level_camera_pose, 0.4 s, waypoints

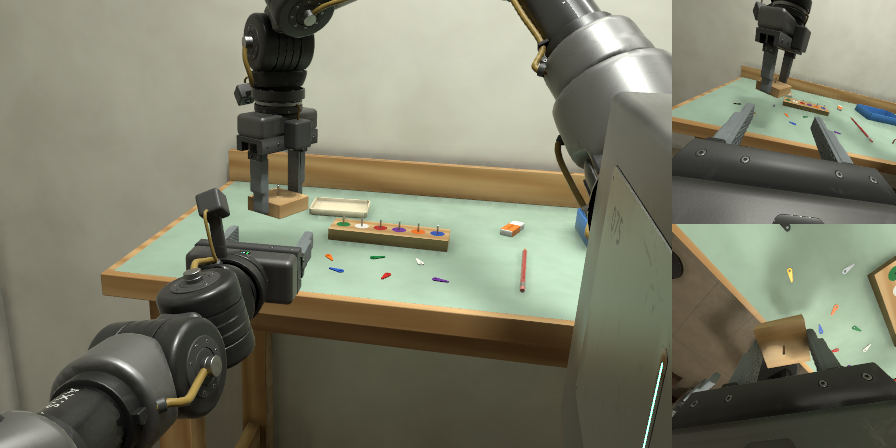R -73 253 841, 0 100 1, 61 0 79, 59. L -72 262 702, 16 0 99, 99 0 -16, 80. Camera 1193, 1 32 95, 100 -3 0
R482563460500600501561500579059 L482566426516500599599500484080

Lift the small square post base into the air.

R484563442500600500517500598047 L483566429516500599599500484080
